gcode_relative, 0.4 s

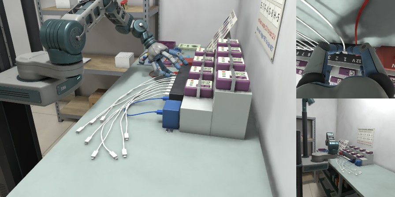R 524 351 853, 67 -20 -71, 61 69 38, 90, tips 0 -24 157, 17 0 155, 0 85 157, -87 0 158. Base. Camera 743 -795 1276, -26 86 -44, 96 28 -1

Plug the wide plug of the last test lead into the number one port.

G91 G1 X2.0 Y-0.4 Z-0.5 A0.0 B0.0 C0.0 S74.4
M100 (index) -1.3 0.0 -0.6
M100 (middle) 0.0 -8.0 2.5
